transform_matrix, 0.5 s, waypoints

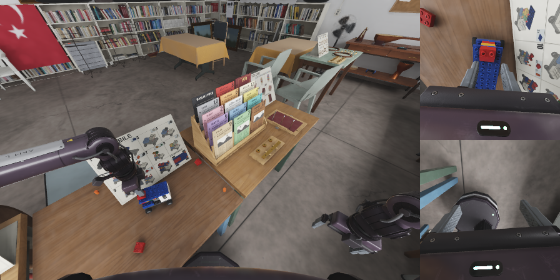R 236 -450 105, 0 0 -100, -63 -77 0, 110. L 401 294 146, 1 -2 -100, 92 39 0, 40. Base. Head 0 46. Camera 133 0 717, 70 0 -72, 0 -100 0
right matrix: 0.773 -0.634 -0.004 0.236 -0.634 -0.773 0.003 -0.450 -0.006 0.000 -1.000 0.105; gripper: 0.110
left matrix: -0.393 0.919 0.010 0.401 0.919 0.393 -0.022 0.294 -0.024 0.001 -1.000 0.146; gripper: 0.040
base: 0.000 0.000 0.000
head: -0.001 0.798

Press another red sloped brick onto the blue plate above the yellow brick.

right matrix: 0.773 -0.634 -0.005 0.237 -0.634 -0.773 0.003 -0.451 -0.006 0.001 -1.000 0.104
left matrix: -0.525 0.845 0.099 0.536 0.832 0.534 -0.152 0.164 -0.181 0.003 -0.983 0.112; gripper: 0.044
head: 0.001 0.800
